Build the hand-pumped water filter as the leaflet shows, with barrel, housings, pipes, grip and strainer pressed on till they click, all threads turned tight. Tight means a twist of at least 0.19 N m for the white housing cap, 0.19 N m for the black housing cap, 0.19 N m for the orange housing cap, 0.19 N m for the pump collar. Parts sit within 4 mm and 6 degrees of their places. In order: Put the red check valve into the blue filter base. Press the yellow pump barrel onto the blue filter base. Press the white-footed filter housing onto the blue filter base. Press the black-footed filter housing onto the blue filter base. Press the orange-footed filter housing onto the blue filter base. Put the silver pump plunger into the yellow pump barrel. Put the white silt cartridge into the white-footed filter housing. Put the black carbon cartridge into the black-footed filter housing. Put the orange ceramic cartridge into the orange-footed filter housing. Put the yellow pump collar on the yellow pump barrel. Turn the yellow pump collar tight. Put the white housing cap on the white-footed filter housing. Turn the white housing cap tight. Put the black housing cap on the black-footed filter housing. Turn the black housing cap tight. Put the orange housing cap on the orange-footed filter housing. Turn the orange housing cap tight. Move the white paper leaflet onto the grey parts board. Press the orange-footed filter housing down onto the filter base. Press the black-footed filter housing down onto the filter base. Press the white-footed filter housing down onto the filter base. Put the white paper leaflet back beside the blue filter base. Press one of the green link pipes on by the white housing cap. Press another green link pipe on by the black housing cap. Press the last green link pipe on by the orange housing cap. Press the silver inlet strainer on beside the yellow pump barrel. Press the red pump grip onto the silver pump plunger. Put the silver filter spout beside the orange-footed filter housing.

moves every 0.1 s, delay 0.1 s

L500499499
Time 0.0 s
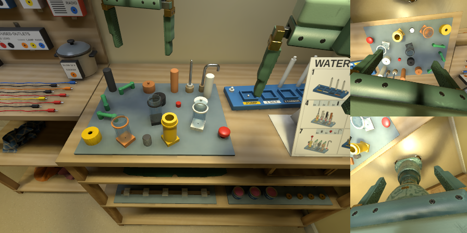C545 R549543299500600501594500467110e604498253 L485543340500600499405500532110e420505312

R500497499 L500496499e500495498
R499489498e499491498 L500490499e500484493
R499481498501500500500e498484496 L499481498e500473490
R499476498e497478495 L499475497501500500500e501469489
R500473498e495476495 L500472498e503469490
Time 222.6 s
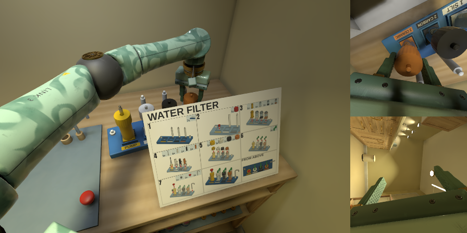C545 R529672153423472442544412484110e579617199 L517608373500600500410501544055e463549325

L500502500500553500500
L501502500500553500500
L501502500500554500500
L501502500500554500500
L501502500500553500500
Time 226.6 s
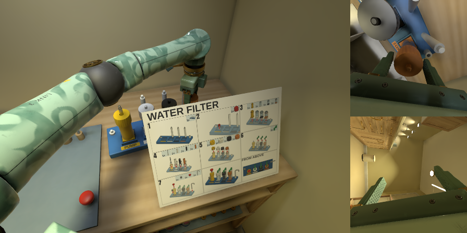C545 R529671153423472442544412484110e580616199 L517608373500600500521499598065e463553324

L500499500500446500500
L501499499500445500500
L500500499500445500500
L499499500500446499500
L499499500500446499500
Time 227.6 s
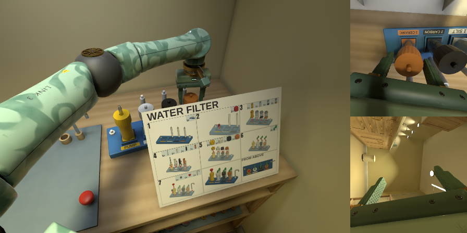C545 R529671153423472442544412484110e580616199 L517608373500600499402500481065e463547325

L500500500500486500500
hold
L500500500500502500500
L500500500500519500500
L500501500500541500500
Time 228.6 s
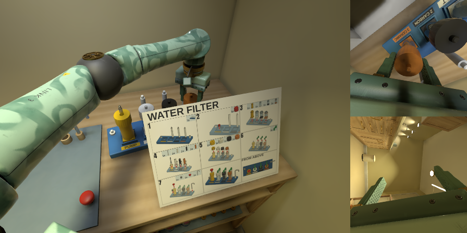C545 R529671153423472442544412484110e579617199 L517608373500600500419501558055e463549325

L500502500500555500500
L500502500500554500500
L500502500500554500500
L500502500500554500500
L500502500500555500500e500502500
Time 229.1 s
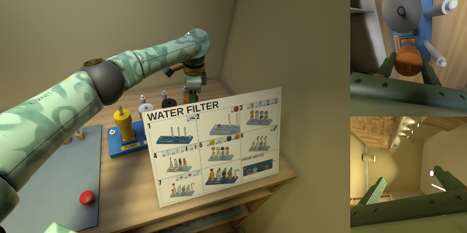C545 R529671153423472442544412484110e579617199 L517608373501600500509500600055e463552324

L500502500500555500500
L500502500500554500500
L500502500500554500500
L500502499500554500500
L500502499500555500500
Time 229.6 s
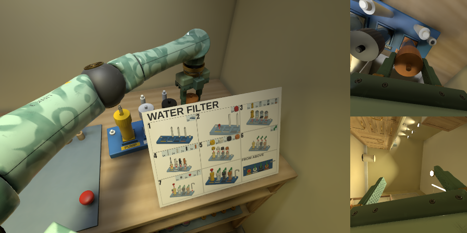C545 R529671153423472442544412484110e580616199 L518608373501600499591500542055e464554324

L500502500500555500500
L500502500500555500500
L500502500500554500500
L500502500500554500500e500501499
L500502500500553500500
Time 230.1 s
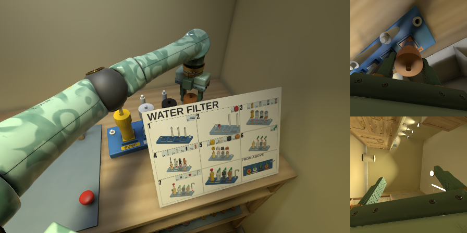C545 R529671153423472442544412484110e580617199 L518608373501600499582499442055e465556323

L500502500500536500500
hold
hold
L500502500500500500500
hold
hold
L500500500500500500500
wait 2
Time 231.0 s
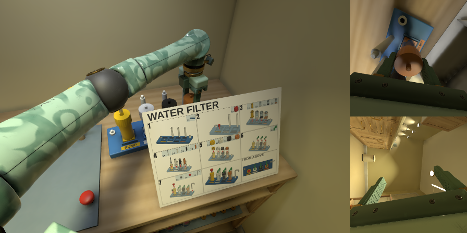C545 R529671153423472442544412484110e579617199 L518609373501600499550499413055e465557323

hold
L500500500500500500510
hold
hold
hold
L500500500500494500500
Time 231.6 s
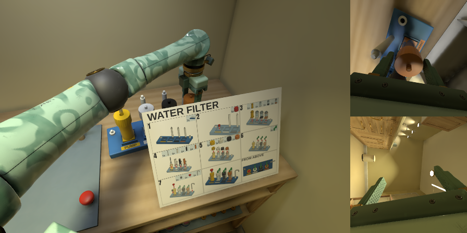C545 R529671153423472442544412484110e579617199 L518609373501600499550499413065e465557323

L500500500501474500500
L500500499501455500500
L499500499500447500500
L500500500500446499500
L500500500501446499500
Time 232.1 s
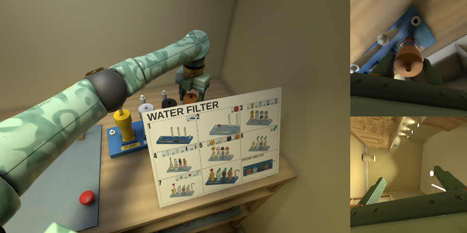C545 R529671153423472442544412484110e579617199 L518609373501600500589499455065e464556323

L500499500500445500500
L499499500500445500500e500493501
L500499499500446500500
L500499499500446500500
L500500500500445500500
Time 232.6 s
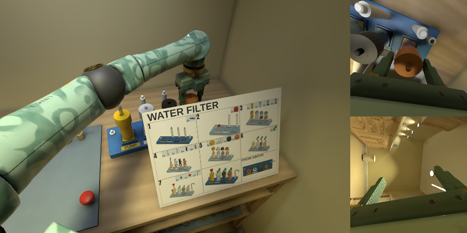C545 R529672153423472442544412484110e579617199 L518609373500600500577499563065e464554324

L500500500501446500500
L500499500501446499500
L499499500500445499500e498494502
L499499499500445499500
L500499499500446500500
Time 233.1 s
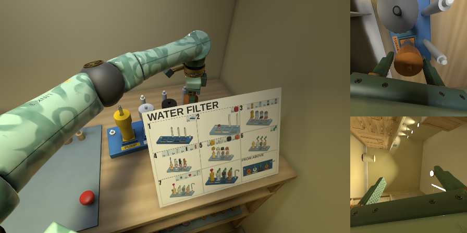C545 R529671153423472442544412485110e579617199 L518609373500600501494499600065e463552324

L500499499500446500500
L500500499500446499500
L500499500500445499500
L500499500500446499500e501493501
L500499500500446499500
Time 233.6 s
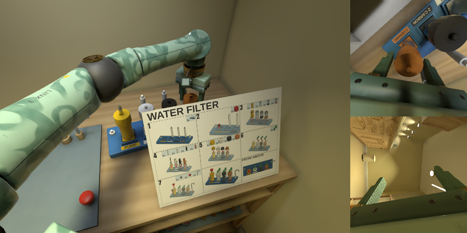C545 R529671153423472442544412484110e580616199 L517609373500600500411500545065e463550324

L499499500500446499500
L499499500500450499487
L500500499500471499500
L500500499500491500500
hold
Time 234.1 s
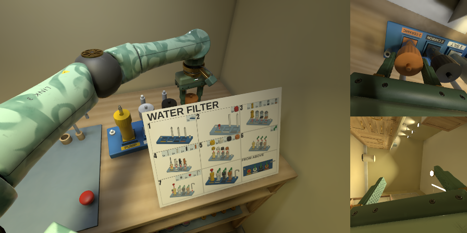C545 R529671153423472442544412484110e579617199 L517608373501600500408501460055e463548325

L500500499500506500500
L500501499500526500500
L500502499500546500500
L500502499500553500500
L500502499500555501500e502503499
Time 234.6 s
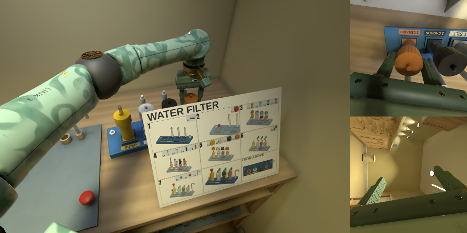C545 R529671153423472442544412484110e579617199 L517609373501600500400501495055e463549325

L500502499500556501500
L500502499500555500500
L500502500500555500500
L500502500500555501500
L500502499500555501500
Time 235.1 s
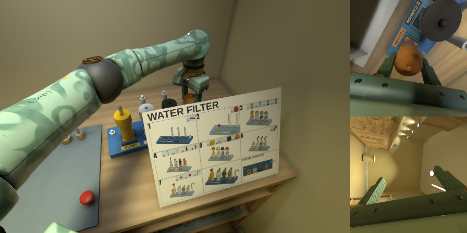C545 R529672153423472442544412484110e579617199 L518609373501600500445501584055e463552324

L499502500500555501500
L499502500500556500500
L499502500500555500500e501503501
L500502500500555501500
L500502500500555501500
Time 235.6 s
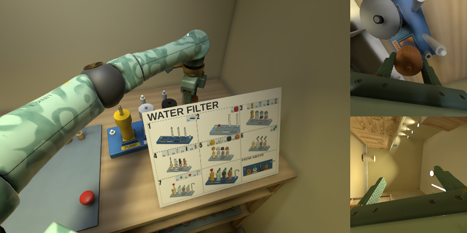C545 R529671153423472442544412484110e579617199 L518609373501600500545500589055e463554324

L499502500500555500500
L499502500500555500500
L500502500500555500500
L500502500500555500500
L500502500500555500500e499501500
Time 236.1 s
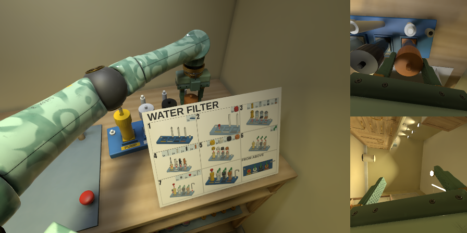C545 R529671153423472442544412484110e579617199 L518609373501600499600499506055e464556323

L500502500500556500500
L500502500500555500500
L500502500500550500500
L500502500500530500500
hold
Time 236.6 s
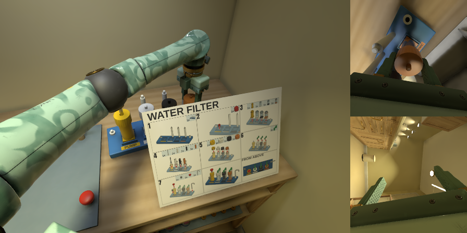C545 R529671153423472442544412484110e580616199 L517609373500600499558499418055e465557323

L500502500500502500500
hold
hold
L500500500
hold
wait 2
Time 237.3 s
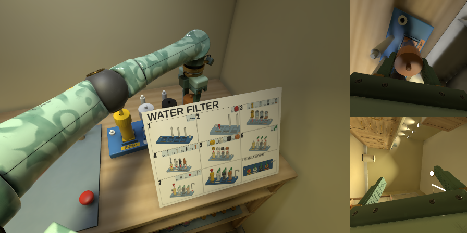C545 R529671153423472442544412484110e580616199 L517609373500600499550499413055e465557323

L500500500500500500510
hold
L500500500500497500500
L500500500501479500500
L500501500501458500500
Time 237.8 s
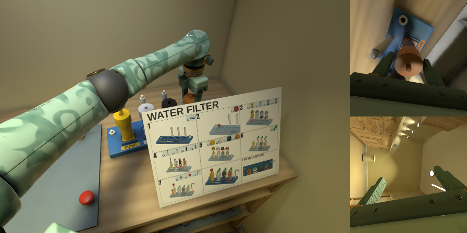C545 R529671153423472442544412484110e580616199 L517609373500600499555499417065e465557323

L500501499500447499500
L500500499500446499500
L500500500501446500500
L500499500501445500500
L500499500500445499500e498494502
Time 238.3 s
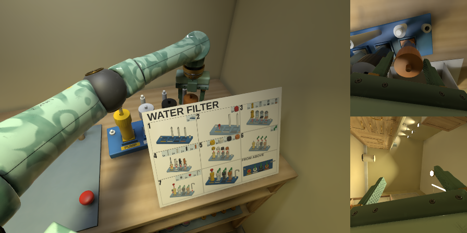C545 R529671153423472442544412484110e580616199 L518610373501600501600499502065e464557323

L499499500500446499500
L499499500500446500500
L500499499500446500500
L500499499500445500500
L499499500500446500500
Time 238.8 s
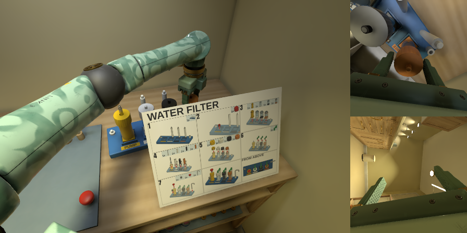C545 R529671153423472442544412484110e580616199 L517609373500600501539499592065e463554324

L500499500500446499500
L500500500500446499500e500493501
L500500499500445500500
L500499499500445500500
L500499500500446499500
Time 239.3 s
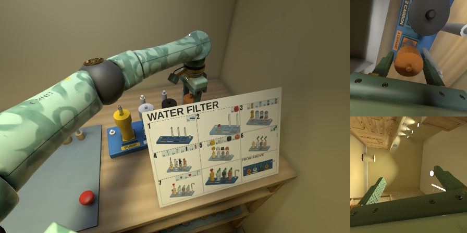C545 R529671153423472442544412484110e579617199 L518609373500600500449500586065e464552324

L500499500500446499500
L499499500500446500500
L500500499500446500500
L501499499500446499500
L500499500500448499487e497493501
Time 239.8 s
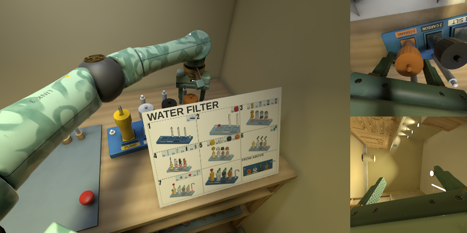C545 R529671153423472442544412484110e579617199 L518609373500600500401500488065e464550324

L499499500500467499500
L500500500500488500500
hold
L500500499500502500500
L500500499500521500500
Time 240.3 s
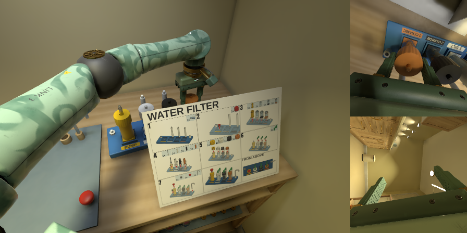C545 R529671153423472442544412484110e580616199 L517609373500600499408500460055e463548324

L500501500500543500500
L500502500500553500500
L500502500500555500500
L500502500500555500500
L500502500500555500500
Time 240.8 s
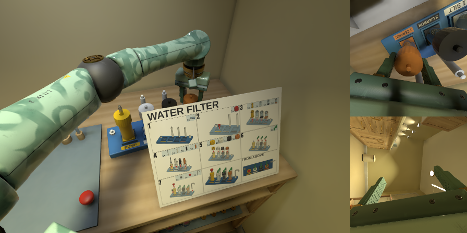C545 R529671153423472442544412484110e580616199 L517609373501600500409501542055e463551324

L500502500500554500500e500502499
L500502500500555500500
L500502500500555500500
L500502500500555500500
L500502500500554500500
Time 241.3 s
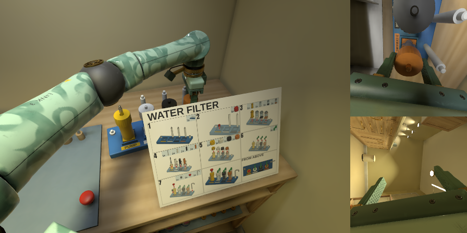C545 R529671153423472442544412484110e579617199 L517609373501600500491501600055e463553324

L500502500500555500500
L500502500500555500500
L500502500500555500500
L500502500500554500500
L500502500500554500500
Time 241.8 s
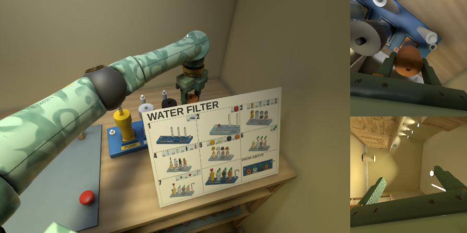C545 R529671153423472442544412484110e579617199 L517610373501600499587500549055e464556323

L500502500500555500500e500501500
L500502500500555500500
L500502500500555500500
L500502500500555500500
L500502500500555500500
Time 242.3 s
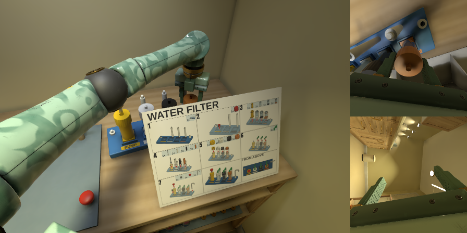C545 R529671153423472442544412484110e580616199 L517610373501600499591499459055e464556323

L500502500500552500500
L500501500500535500500
L500501499500515500500
hold
hold
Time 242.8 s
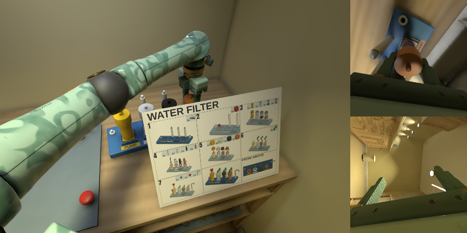C545 R529671153423472442544412484110e580616199 L518610373501600499552499414055e465558323

L500501500500501500510
hold
hold
hold
L500496499
L500490499
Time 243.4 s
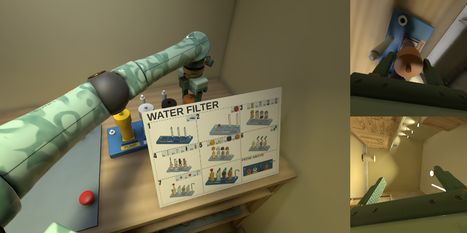C545 R529671153423472442544412484110e580616199 L518610373500600499551499414065e465558323

L500481499
L500469498500501499500
L503460491497502496500e491481505
L510455476493504490500
L515454464489506485471
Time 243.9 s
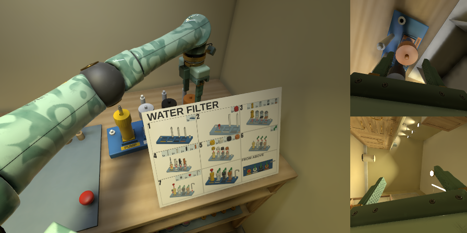C545 R529671153423472442544412484110e580616199 L518597371503600498549497413065e462552324

L517456457486507483500
L517462457485508483500
L515473461486507484500
L513483467487506487500
L510489474489505490500
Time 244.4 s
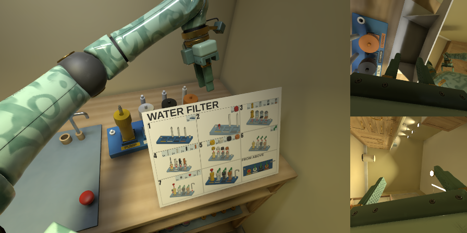C545 R529671153423472442544412484110e579617199 L526576350530592474532464412036e453550326

L507493482493503493500
hold
hold
L500500499
hold
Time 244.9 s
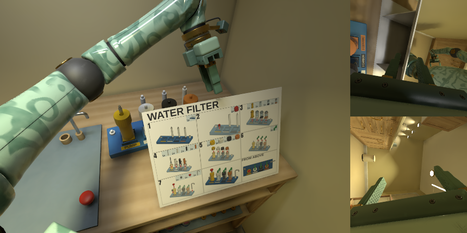C545 R529671153423472442544412484110e580616199 L529572342538585463524452415036e452552326

hold
L497508492498501500500
L496517485497501500500
L501521485
L507521488
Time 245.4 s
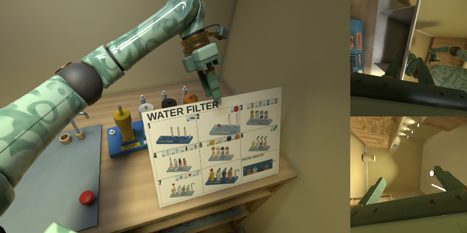C545 R529671153423472442544412484110e580616199 L529576339537584461523450416036e450556326

L508517491
L506512494
L503506497
hold
hold
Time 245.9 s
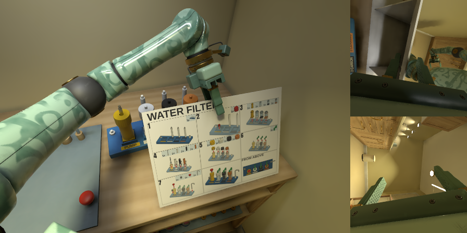C545 R529671153423472442544412484110e580616199 L532584334538584460523450417036e450562324

L500500499500500500464
hold
hold
hold
hold
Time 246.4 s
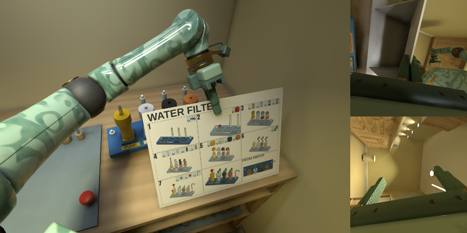C545 R529671153423472442544412484110e580616199 L532584334538584460523450417003e450562324

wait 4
L499498500
hold
hold
L500499499
L500497499
L500485499
L500472500
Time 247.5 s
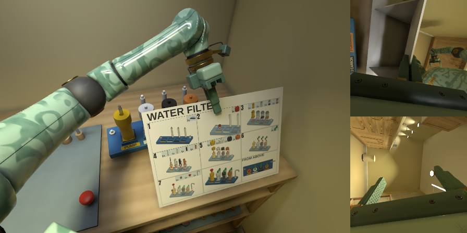C545 R529671153423472442544412485110e580616199 L532583334537584460523450416003e450562324

L500466500
L500468500
L500480500
hold
hold
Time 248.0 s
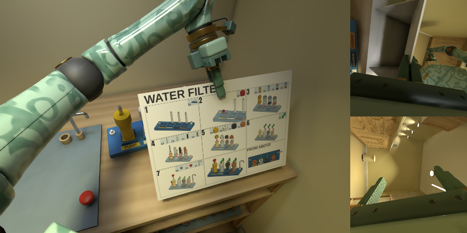C545 R529671153423472442544412484110e579616199 L532570334537584461523450416003e451552326

hold
L500498499
B499502500
B496505500
B493509500
B491513500
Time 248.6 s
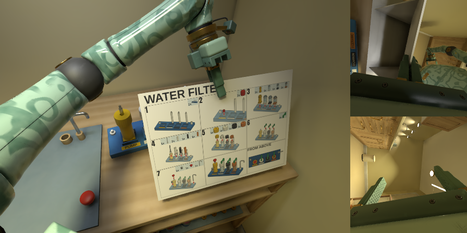C545 R529671153423472442544412485110e579616199 L532570334537584460523450416003e451552326

B488517500
B485520500
B483524499
B481527499
B479529500
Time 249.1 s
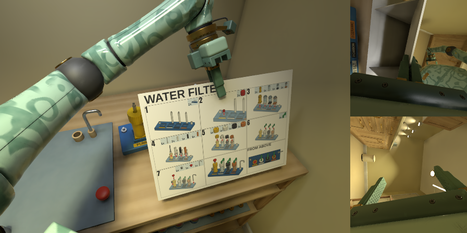C545 R529671153423472442544412484110e577616198 L532570334537584460523450416003e449552326

B477532500
B475534499
B474537499
B473538500
B471539500
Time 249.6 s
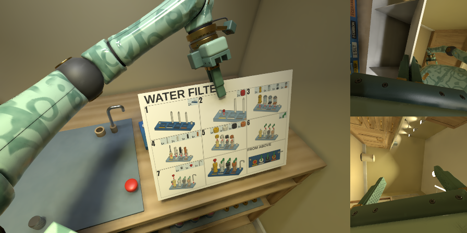C545 R529671153423472442544412484110e579616199 L532570334537584460523450416003e451552326

B470541499
B470542499
B470542500
B470542500
B470542499
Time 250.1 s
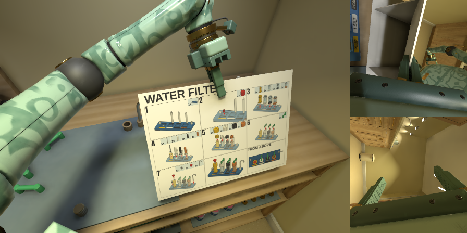C545 R529671153423472442544412484110e580616199 L532570334537584460523450416003e451552326

B470542499
B471540500
B472539500
B473538499
B475536499
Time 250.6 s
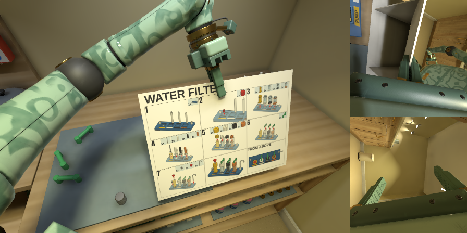C545 R529671153423472442544412484110e580616199 L532570334537584460523450416003e451552326

B476533500
B478530500
B480528500
B482526499
B484522499
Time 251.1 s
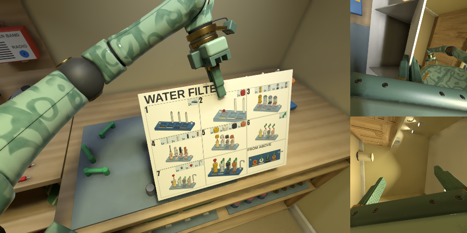C545 R529671153423472442544412484110e579616199 L532570334537584461523450416003e451552326

L500499500 B486518500
B489515500
B492512500
B495508500
hold
